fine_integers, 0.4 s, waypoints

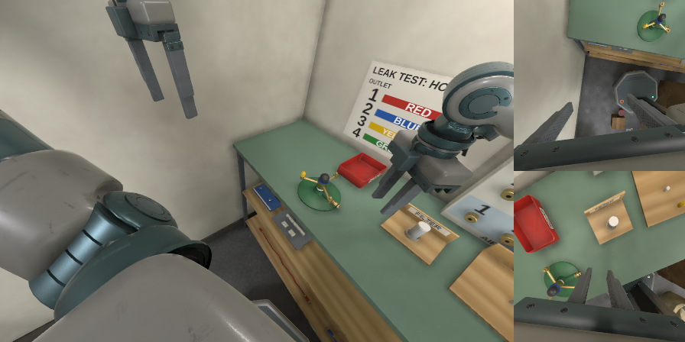R 505 -26 138, 0 1 -100, -79 -62 -1, 36. L 289 449 327, 0 0 -100, 0 -100 0, 128. Base. Camera 116 54 489, 55 46 -70, 64 -77 0
50482,-2615,13839,-28191,13708,-29,3599,28906,44888,32660,31380,-2,-28,12800,0,0,0

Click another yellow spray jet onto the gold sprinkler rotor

48833,-14790,12866,-28281,13752,28,3599,28894,44893,32666,31405,-1,-16,12800,-3,0,2
